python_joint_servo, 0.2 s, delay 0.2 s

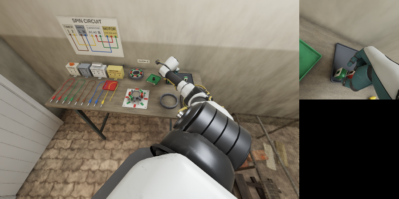R joints 11 51 63 17 -63 63, 381 -714 64, 0 0 -100, 29 -96 0, 20, tips 15 22 125, 15 72 125, 7 44 74, -10 40 66, -21 39 59. Torso joints 439. Base. Head -49 52. Camera 40 -64 685, 40 -46 -79, -76 -65 0
arm.servo_j([0.190, 0.887, 1.106, 0.305, -1.106, 1.092])
arm.gripper.move(0.020)
arm.move_thumb(0.015, 0.022, 0.125)
arm.move_index(0.015, 0.072, 0.125)
arm.move_middle(0.007, 0.044, 0.074)
arm.move_ring(-0.010, 0.040, 0.066)
arm.move_little(-0.021, 0.039, 0.059)
torso.move(0.439)
base.move(0.000, 0.000, 0.000)
head.move(-0.859, 0.908)

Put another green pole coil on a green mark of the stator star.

arm.servo_j([0.209, 0.856, 1.078, 0.264, -1.091, 1.104])
arm.move_thumb(0.014, 0.023, 0.125)
arm.move_index(0.015, 0.071, 0.125)
arm.move_middle(0.006, 0.044, 0.074)
